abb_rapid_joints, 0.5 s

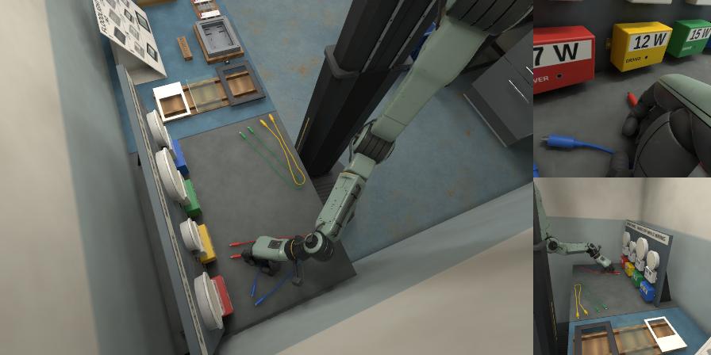R joints 44 7 75 -42 -63 111, 387 -463 -2, 32 -30 -90, -68 -73 0, 12, tips 22 34 129, 23 78 130, 8 52 90, -13 48 79. Torso joints 744. Base. Camera 430 -509 946, -35 15 -92, 24 97 7
MoveAbsJ [43.9,7.4,74.7,-42.0,-62.9,111.4], vmax, fine, tool0;
g_MoveTo 12.1;
Set_thumb [22.4,34.2,128.9];
Set_index [23.4,78.4,130.4];
Set_middle [7.8,52.4,89.6];
Set_ring [-13.5,48.2,79.4];
Set_torso [744.1];
Set_base [0.0,0.0,0.0];

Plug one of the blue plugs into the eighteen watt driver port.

MoveAbsJ [43.2,16.9,61.8,-44.4,-65.4,119.3], vmax, fine, tool0;
g_MoveTo 12.7;
Set_thumb [22.3,33.7,129.3];
Set_index [23.6,78.9,130.6];
Set_middle [7.8,52.5,89.6];
Set_ring [-13.5,48.2,79.3];
Set_base [0.1,0.0,0.0];
